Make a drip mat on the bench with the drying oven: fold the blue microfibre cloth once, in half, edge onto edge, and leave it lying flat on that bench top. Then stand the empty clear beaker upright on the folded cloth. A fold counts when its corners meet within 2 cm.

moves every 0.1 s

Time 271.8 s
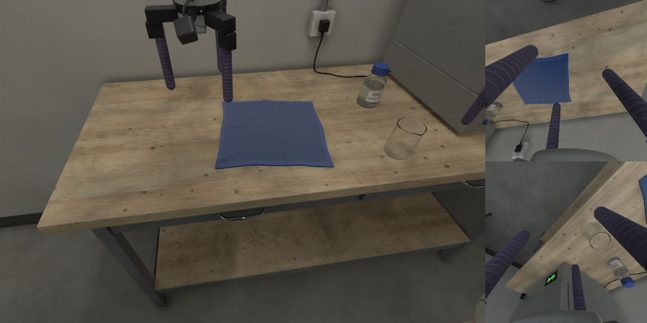C546 R624574349500600500401500485116e548496287 L485561358500600500401500485116e448493266

R499499499 L499499498
R493499502500501501500 L499499499500499499500
R484499508500502503495 L500499500500497498495
R475498514501502504500 L499500502499495498500
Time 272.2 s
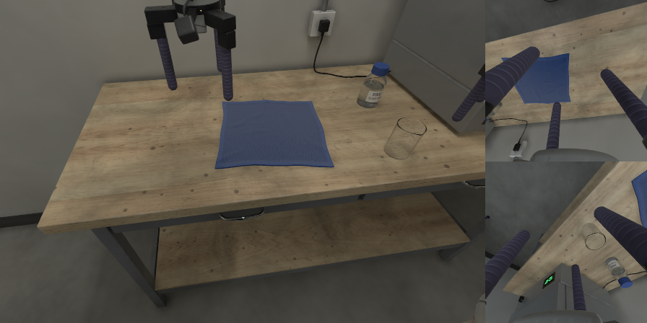C546 R621575351498600500401498487116e548496287 L486561358501600500401501483111e448493267

R467499519501503505488 L499501502498493497493
R460500524501504506500e495504506 L500502502498493497500
R455502527501504507492e495506508 L501502503499493497491
R453502528501504508500e496506508 L502503504499492496500
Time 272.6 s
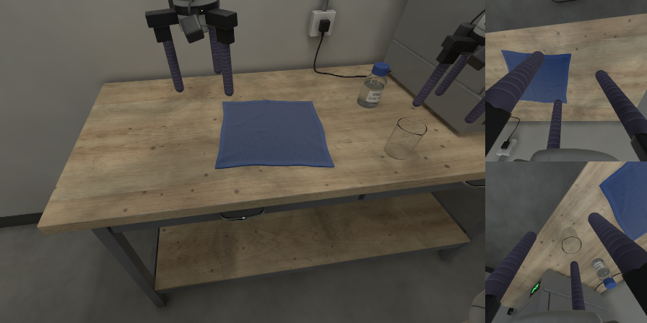C546 R602575363488599501401488493096e545497288 L486562360506600497404505471095e448495269

R453502528501504508490e497505508 L501504504498492496490
R454503528501503507500e497506509 L500505503498492496500
R453504528501503507491e497507510 L500506503499493496490
R453504528501504507500e497508510 L500506503499493497500
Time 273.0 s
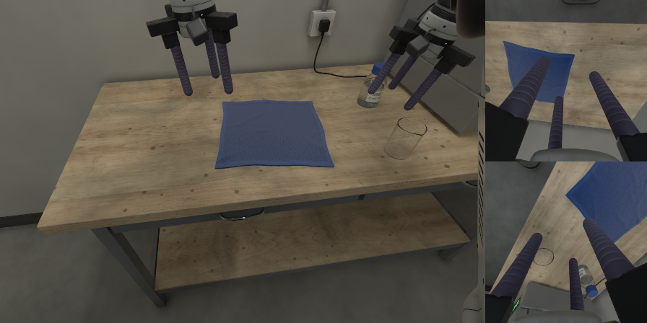C546 R582577376478597503403478498077e543499291 L487565363513599496409510460075e447496271

R454504528501504507490e497508511 L501507503499493497490
R454505528501503506500e497509513 L501508504499493497500
R454505528501503506492e497511513 L501508504499493497492
R453506528502504507500e497512514 L501509504498493496500
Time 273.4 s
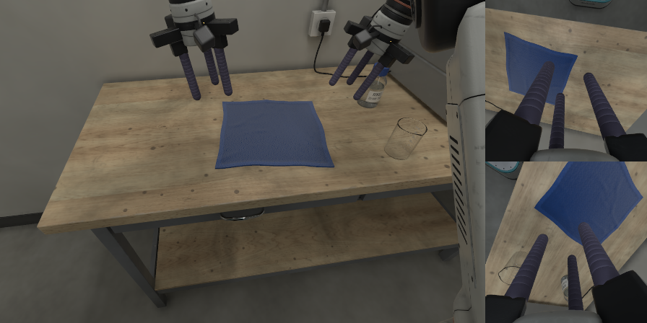C546 R561580389469595505405469503059e541503296 L488569365517598495414513450057e446497273

R454507528502504507494e497513516 L500510503498493496493
R455507528501504507500e497515517 L500510504499493497500
R455508528501504507496 L501512503499493497495
R455509528502503506500 L502513503499493497500
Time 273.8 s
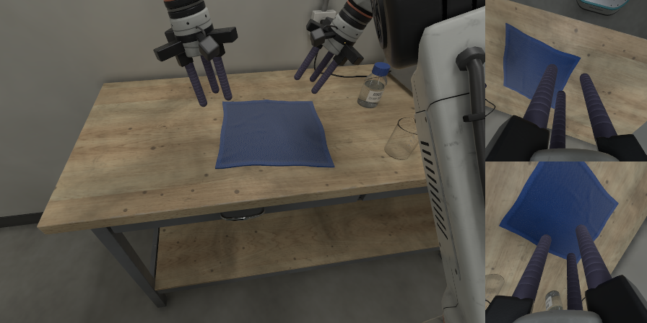C546 R541584402460591508409460508049e539509302 L489574367523597495421516441045e445499276

R455509528502504506500 L501513504499493497500
R455510528501504507500e497522521 L500515504499493496500
R455512528501504507500e496525522 L500517504499492496500
R455514528502504507500e497527521 L501518504498492496500
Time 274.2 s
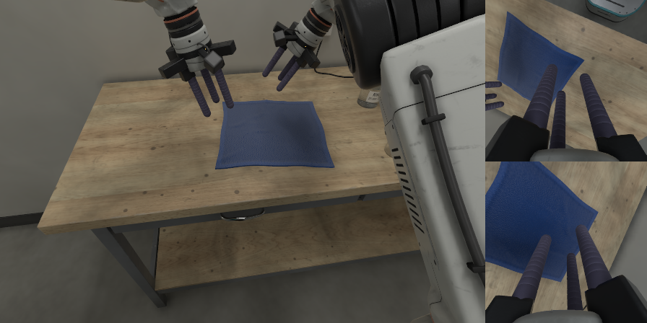C546 R521590415452587511414451513049e538517310 L489582369529596496429518432045e445500278

R456514528502504508497e498529521 L502519503498492496500
R458516528502505508497e498531522 L501522504499492496500
R458518527502505509500e498534522 L501525504499491496500
R459521526502505509500 L501529503498490496500
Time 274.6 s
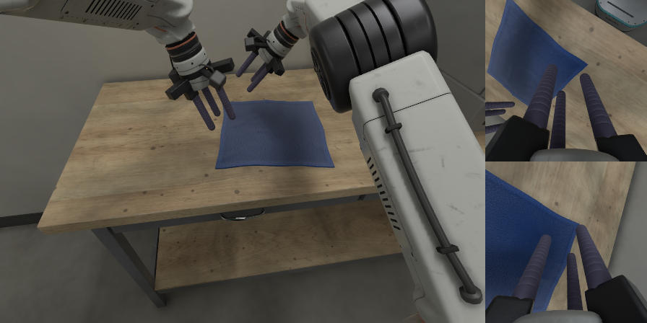C546 R505596426444581515420442517049e536529318 L490591371534594497439520424045e443503281

R460524525502506510500 L502532504498490495500
R466527522502506510500 L501536503498490495500
R474528518502506509500 L500536502498490495500
R483525512502504506500 L501533501499492497500
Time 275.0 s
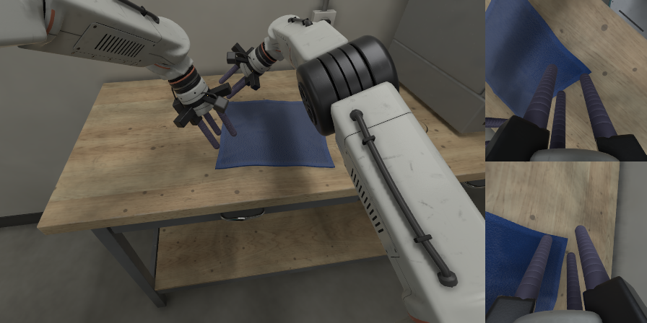C546 R488610436434572522432431523046e536544324 L490609373542591500454521413045e441507286

R490521506501502503500 L501528499
R495516502 L501522499
R499512500 L500516499
R500507498 L499509499
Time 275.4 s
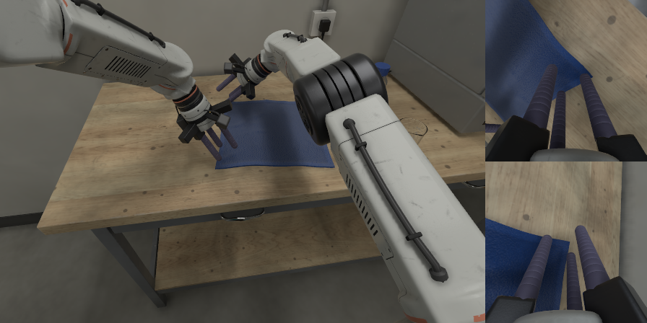C546 R486616438433571522433429523046e536550327 L491618373542591500456521413045e441510290

R500502498 L499503499
R500499498
hold
hold
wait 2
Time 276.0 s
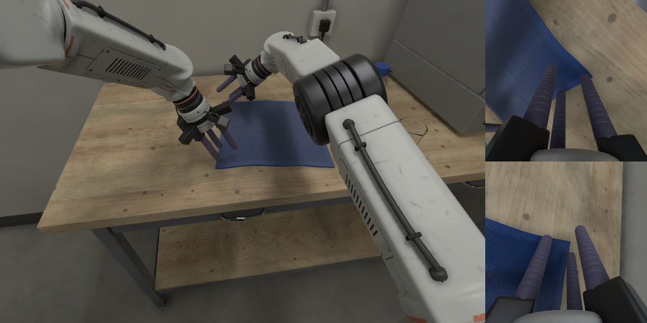C546 R486617438433571523433429523046e536550327 L491619373542591501456521413045e442511290

R500498496 L500498498
hold
R500497497 L500498498
hold
